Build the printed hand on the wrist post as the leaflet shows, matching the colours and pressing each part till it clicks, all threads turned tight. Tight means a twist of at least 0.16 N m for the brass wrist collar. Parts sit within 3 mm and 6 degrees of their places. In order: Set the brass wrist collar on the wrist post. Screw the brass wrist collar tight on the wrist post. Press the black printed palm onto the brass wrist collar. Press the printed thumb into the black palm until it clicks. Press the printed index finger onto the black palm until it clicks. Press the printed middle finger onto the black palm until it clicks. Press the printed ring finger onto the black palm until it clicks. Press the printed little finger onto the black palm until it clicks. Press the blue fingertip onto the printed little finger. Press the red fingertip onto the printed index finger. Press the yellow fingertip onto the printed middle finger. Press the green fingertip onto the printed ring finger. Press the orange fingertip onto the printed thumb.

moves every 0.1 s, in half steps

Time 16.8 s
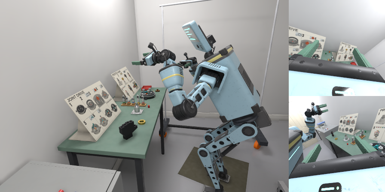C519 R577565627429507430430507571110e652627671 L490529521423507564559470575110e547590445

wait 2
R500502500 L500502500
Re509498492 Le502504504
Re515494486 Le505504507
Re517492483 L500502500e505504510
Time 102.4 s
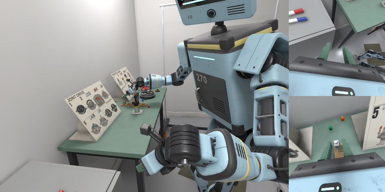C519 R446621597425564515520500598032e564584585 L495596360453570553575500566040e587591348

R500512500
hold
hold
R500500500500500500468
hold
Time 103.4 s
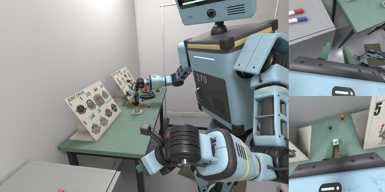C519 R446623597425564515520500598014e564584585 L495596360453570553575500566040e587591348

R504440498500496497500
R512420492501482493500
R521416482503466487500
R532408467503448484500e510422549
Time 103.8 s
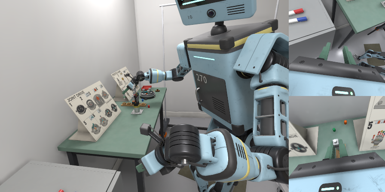C519 R449607595427568506507498600014e565573593 L495596360453570553575500566040e587591348

R542400455502434483500e507430538
R553402443501422487500e507450525
R563410431498416490500e501468514
R577432421495414493500
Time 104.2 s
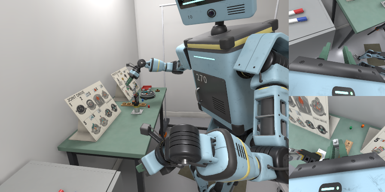C519 R460587582441575470454499589014e567563599 L495596360453570553575500566040e587591348

R590450412493412499500
R600472404489414504500
R604488402485418508500
R592496416484432510500
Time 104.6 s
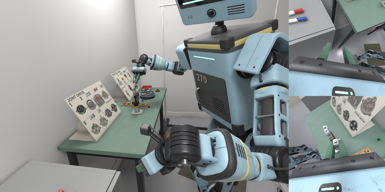C519 R481579562470571436410501544014e570566598 L495596360453570553575500566040e587591348

R571496437484448510500
R543496463489470506500
R515500486496488502500
hold
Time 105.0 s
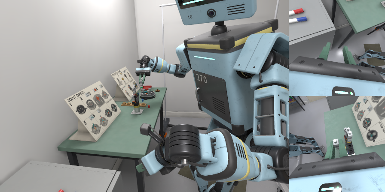C519 R491579553484564425402499521014e572569596 L495596360453570553575500566040e587591348

hold
R500500500
hold
hold
R472506502
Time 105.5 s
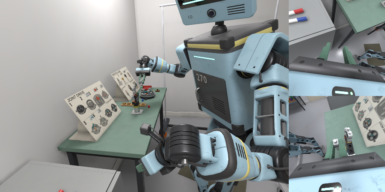C519 R490579553484564425402500520014e572569596 L495596360453570553575500566040e587591348

R445512502
R442516503
R453518502502502501500
R473520500
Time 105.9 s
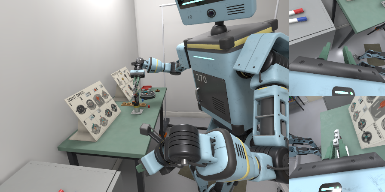C519 R479583554484564425402500520014e563564597 L495596360453571553575500566040e587591348

R490520499
R497522500
R500524500
R500524500
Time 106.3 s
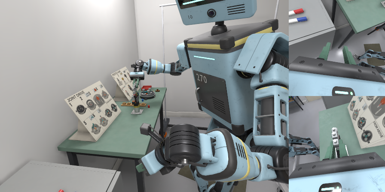C519 R479586554484564425402499521014e563565597 L495595360453570553575500566040e587591348

R500528500
R497522497
hold
R498510499
hold
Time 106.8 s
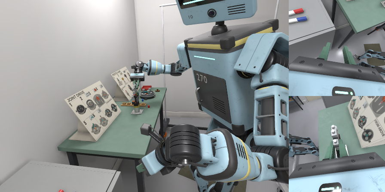C519 R479589554484564425402499521014e563566596 L495596360453570553575500566040e587591348

hold
R498516499
R500522500
R500524500
hold
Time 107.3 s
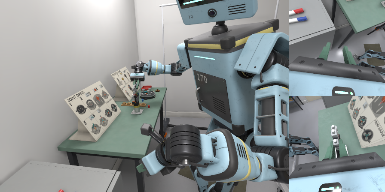C519 R479589554483564425402499521014e563566596 L495596360453570553575500566040e587591348

R500516500
R500508500
R500502500
R500498500
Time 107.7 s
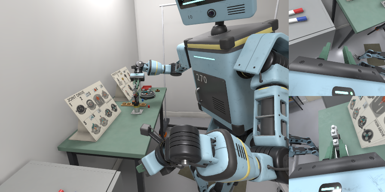C519 R479589554483564425402499521014e563566596 L495596360453570553575500566040e587591348

R500496500
hold
hold
hold
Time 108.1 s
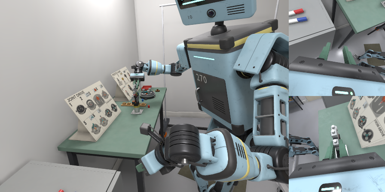C519 R479589554483564425402499521014e563566596 L495595360453570553575500566040e587591348

R500496500500500500514
hold
hold
hold
hold
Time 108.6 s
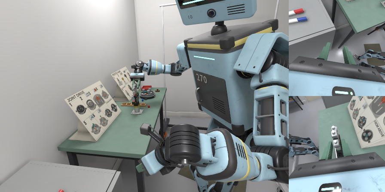C519 R479588554483564425402499521028e563566596 L495596360453570553575500566040e587591348

hold
R502472501
R500444503501502498500
R497442516505512497500
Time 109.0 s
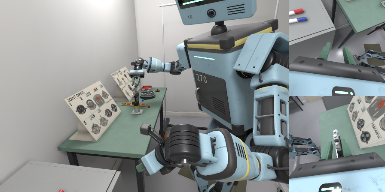C519 R478581554483565426403499522028e563564597 L495596360453570553575500566040e587591348

R494466532508528494500
R489512546512552489500
R486554559516572488500
R485572566514582491500
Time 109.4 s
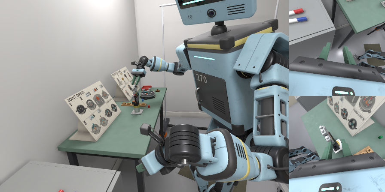C519 R476585566460574446421502562028e570565598 L495596360453570553575500566040e587591348

R485574566511584496504
R485574566507586501500
R486572568502586507500e550556467
R486572568499584513500e542572452
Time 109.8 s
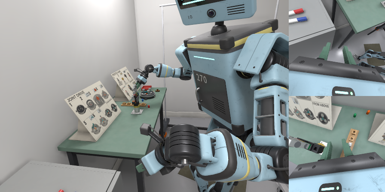C519 R473601581435574484474498597032e582575593 L495596360453570553575500566040e587591348

R487566563497580519500
R491554550499566520500
R494540537498548517500
R496524520499526510500
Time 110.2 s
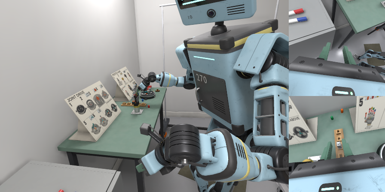C519 R471612591425565514518500598032e587591580 L495596360453570553575500566040e587591348

hold
R498502499500502500500
hold
hold
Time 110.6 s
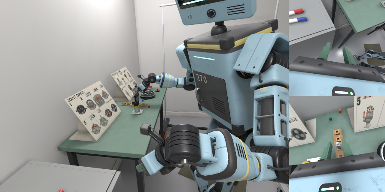C519 R471612592425564515520500598032e587592578 L495596360453570553575500566040e587591348

hold
R490516502500502500500
R482534503500504500500
R483538501500504500500
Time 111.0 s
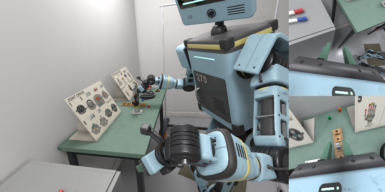C519 R469617592425565517522500598032e585594577 L495596360453570553575500566040e587591348

R490534499
R496534499
R498534499
R500528500
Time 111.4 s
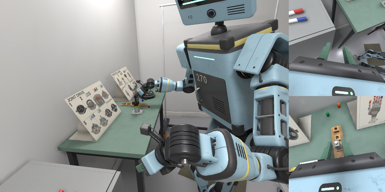C519 R468624592426564517522500597032e584596574 L495596360453570553575500566040e587591348

R500520500
R500512500
R500504500
hold
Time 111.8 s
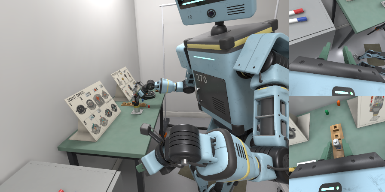C519 R468626592425564517522500597032e584597573 L495596360453570553575500566040e587591348

R500500500500500500468
R500500500
hold
hold
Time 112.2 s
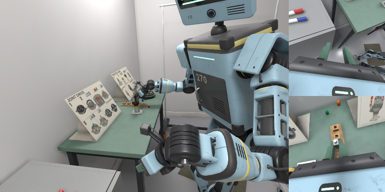C519 R468626592425564517522500597014e584597573 L495596360453570553575500566040e587591348

hold
hold
R501470498
R503442497501496498500
R512434486502478491500
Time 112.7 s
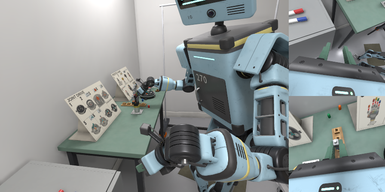C519 R468618591426565515519499598014e584595575 L495596360453570553575500566040e587591348

R522438472503458484500
R531442455501438480500
R537446445501424480500
R541446441500418484500e498426551
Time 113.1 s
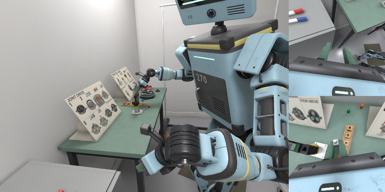C519 R475606581436575483471497596014e586578591 L495596360453570553575500566040e587591348

R544446440498416490500e488450532
R544444440495416496500e480464523
R543442442492416501500e473474516
R544438443486416507500
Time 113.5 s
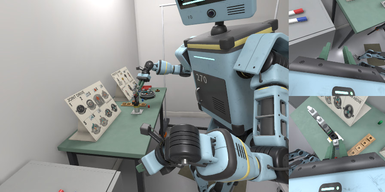C519 R485593568460574446421501561014e582569597 L495595360453570553575500566040e587591348

R545442446482420511500
R537452455482436511500
R528464468486454509500
R514480483492474506500
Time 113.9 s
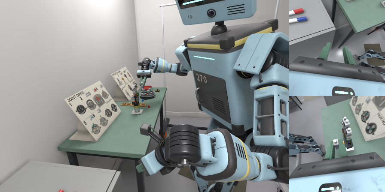C519 R492584559482565426403499523014e576567598 L495596360453570553575500566040e587591348

hold
hold
R500500500
R500500500500500500500
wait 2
R470500501
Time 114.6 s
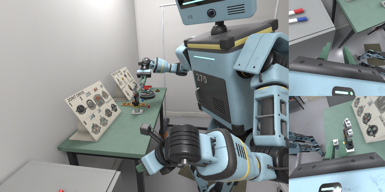C519 R492584559483565425402499521014e576567598 L495596360453570553575500566040e587591348

R442502503500498500500
R439512503
R455522503
R477524502
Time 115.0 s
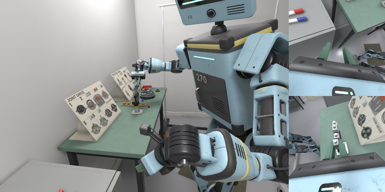C519 R480587559485564425402499520014e565561599 L495596360453571553575500566040e587591348

R492524501
R497524500
R500524500
R500524500
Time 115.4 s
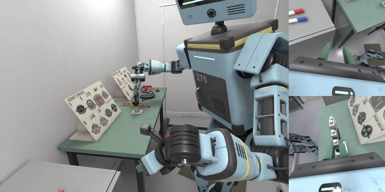C519 R480591560484564425402499520014e565562599 L495595360453570553575500566040e587591348

R500526500
R500528500
hold
hold
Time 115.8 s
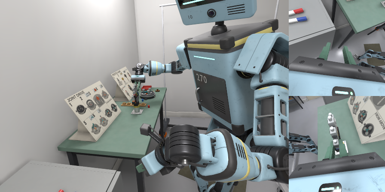C519 R480594560484564425402499520014e565563598 L495596360453570553575500566040e587591348

hold
R500514500
R500522500
R500524500
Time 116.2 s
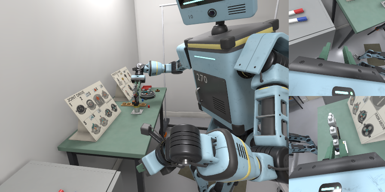C519 R480594560484564425402499520014e565563598 L495596360453570553575500566040e587591348

hold
R500516500
R500508500
R500502500
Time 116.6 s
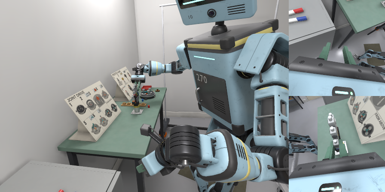C519 R480594560484564425402499520014e565563598 L495596360453570553575500566040e587591348

R500498500
R500496500
hold
hold
hold
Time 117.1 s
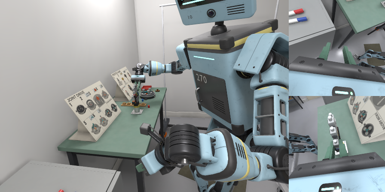C519 R480594559484564425402499520014e565563598 L495595360453570553575500566040e587591348

R502496501500500500514
hold
hold
hold
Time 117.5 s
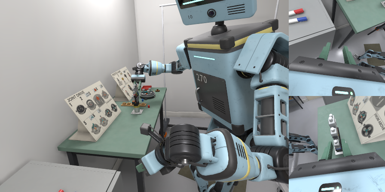C519 R480593560484564425402499520028e565563598 L495596360453570553575500566040e587591348

hold
hold
R500502500
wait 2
R500470500
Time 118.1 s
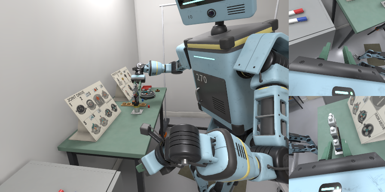C519 R480593560484564425402499520028e565563598 L495596360453570553575500566040e587591348

R499446504501504498500
R503458518509518489500
R507488538516536482500
R508526558521556476500
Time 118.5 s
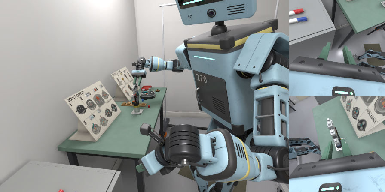C519 R481586565476572435408505539028e568560600 L495596360453570553575500566040e587591348

R512556571522572474500
R512568577521580476500
R514568578519582482500
R512566577516584488500
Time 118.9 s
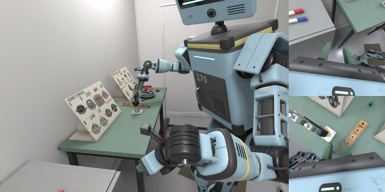C519 R483601582459585467448508585028e580564599 L495596360453570553575500566040e587591348

R514566578514586493500
R514564578513586501500
R514564578512586508500
R515562577509584514500
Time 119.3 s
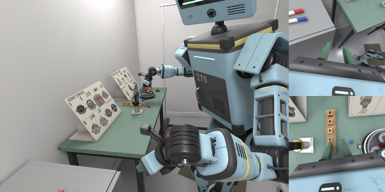C519 R486614600448585506510499599028e591570595 L495596360453570553575500566040e587591348

R515558574507580519500
R512548559506566521500
R509536542505548518500
R503520521502526510500
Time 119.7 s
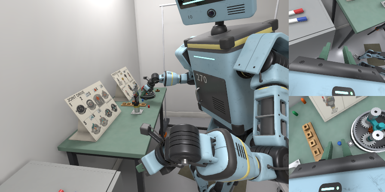C519 R489623612445577533552500586028e595583585 L495596360453570553575500566040e587591348

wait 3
R500500500
hold
hold
R496522505
